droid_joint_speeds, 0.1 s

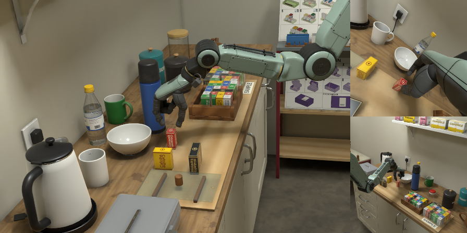R joints -8 25 83 -13 -70 21, 748 64 107, 4 -1 -100, 98 -22 4, 21, tips 20 28 149, 20 84 150, 8 52 90, -13 48 80. Torso joints 786. Camera 599 1454 776, 9 -90 -42, -99 -5 -9

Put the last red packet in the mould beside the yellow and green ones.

[0.00, -0.02, -0.14, -0.02, 0.15, 0.04, 0.82, 0.000, 0.000, 0.000, 0.000, 0.000, 0.000, 0.000, 0.000, 0.000, 0.000, 0.000, 0.000, 0.000]
